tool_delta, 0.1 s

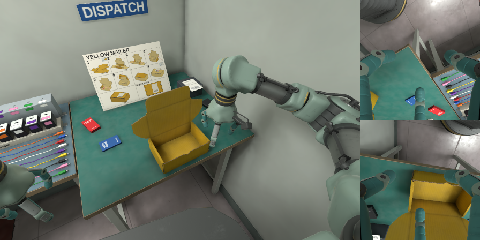R 126 454 409, -1 100 4, -99 0 -14, 85, tips 0 -50 147, 44 25 146, -44 26 146. L -365 453 169, -1 100 4, -88 1 -47, 85, tips 0 50 146, 43 -25 147, -44 -25 147. Base. Head -18 44. Camera 1431, 0 69 72, 100 0 0

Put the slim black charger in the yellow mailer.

R495504502500501500501t500500500i500500500m500500500 L495502504500502500501t500501500i500500500m500500500 B537519466
